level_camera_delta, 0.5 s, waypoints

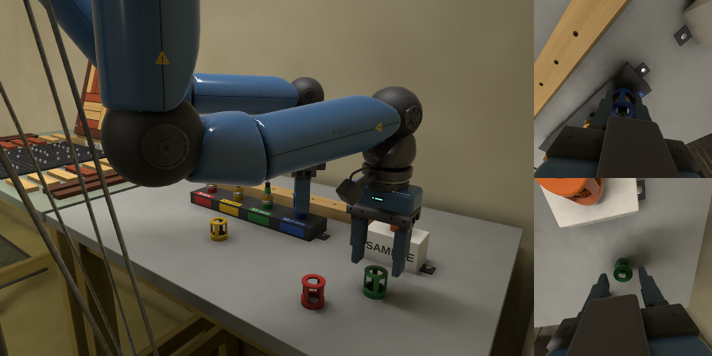R 172 293 516, 0 100 0, 79 0 -61, 54. L 74 290 747, 0 100 0, -3 0 -100, 35. Base. Camera 1203, 0 30 95, 100 0 0

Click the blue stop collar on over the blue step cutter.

R500500500 L499515500500500500465 B500500500
